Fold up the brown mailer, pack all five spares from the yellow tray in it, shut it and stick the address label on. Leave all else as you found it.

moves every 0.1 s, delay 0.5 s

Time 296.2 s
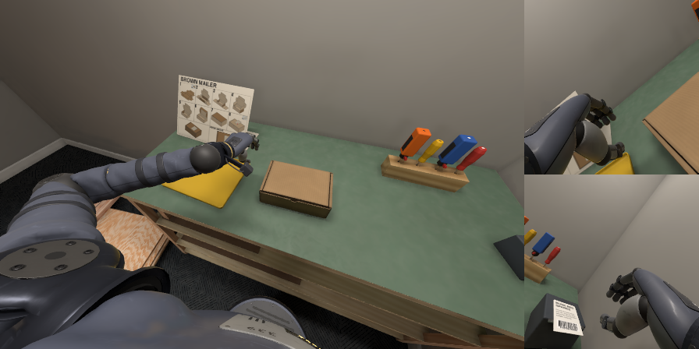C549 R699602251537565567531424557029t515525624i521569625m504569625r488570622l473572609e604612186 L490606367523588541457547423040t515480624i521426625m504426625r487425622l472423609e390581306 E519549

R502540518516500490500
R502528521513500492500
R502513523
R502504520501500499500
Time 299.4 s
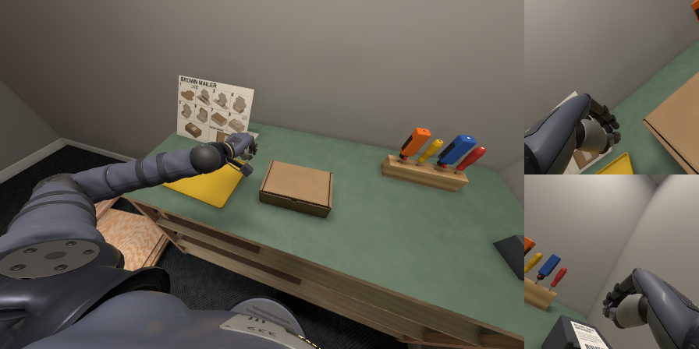C549 R693609269525546585522412541000t515539624i521551626m504550625r488551622l473553609e602620205 L490606367523588541457547423001t515461624i521445625m504446625r487449622l473447609e390582306 E519549

R449494503476497497500i499488495 Lm500505498
R449495506481498498500t503518492
R449496510488498498500i497489495
R451496517494499498500
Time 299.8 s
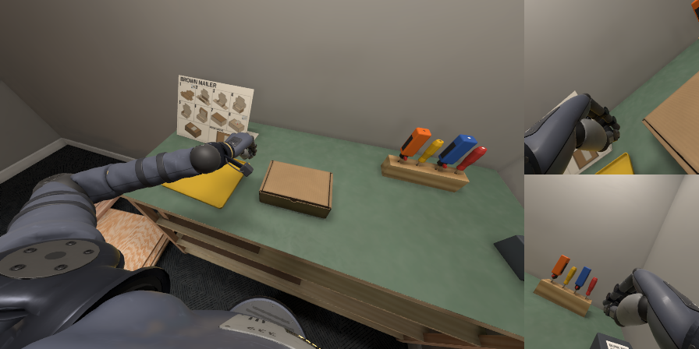C549 R673602276503563578520424561000t515542624i521551626m504549625r488551622l473553609e602616194 L490606367523588541457547423000t515457624i521447625m504448625r487449622l473447609e390582306 E519549

R453496523498501499500 Lm501504498
R456496528500502499500
R459497533501502499500
R461497536501503499500
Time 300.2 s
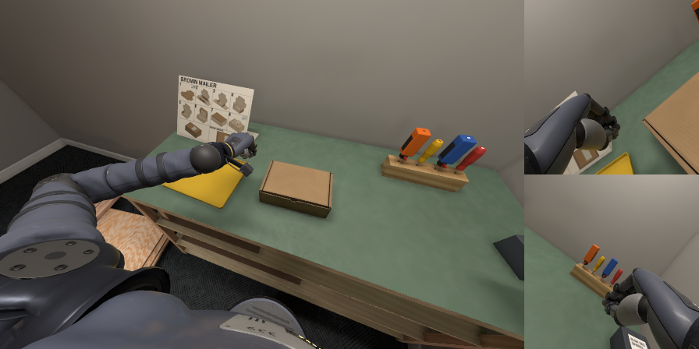C549 R651601278503584554515446583000t515545623i523551626m504549624r488551622l473553609e602608178 L490606367523588541457547423000t514454623i522447625m504449624r487449622l473447609e390582306 E519549

R463497538501504498500
R464497538501505498500e505517541
R465497538501505498500e500521549
R464497538502505498500
